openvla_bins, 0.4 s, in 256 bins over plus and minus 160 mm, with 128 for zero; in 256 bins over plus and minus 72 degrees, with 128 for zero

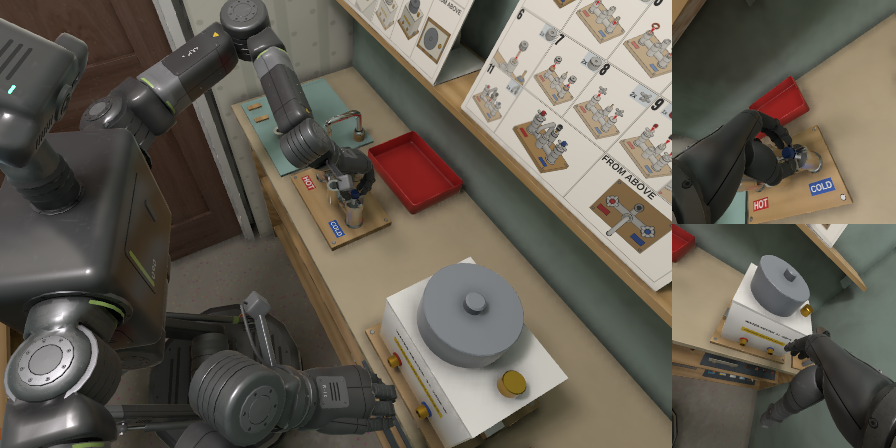R 9 247 556, 2 57 82, 99 -15 8, 96, tips 15 -12 123, 21 106 124, 4 106 125, -13 107 122, -28 104 102. L 43 -74 898, 2 57 82, -83 47 -31, 23, tips 15 -28 124, 24 -66 125, 6 -66 125, -10 -41 63, -21 -39 57. Base. Camera 834, -2 -57 -82

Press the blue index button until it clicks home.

128 128 128 128 128 128 255 128 128 128 128 128 128 128 128 128 128 128 128 128 128 128 128 122 120 128 128 128 45 128 126 128 127 131 128 128 131 128 128 128 130 128 129 129 128 128 128
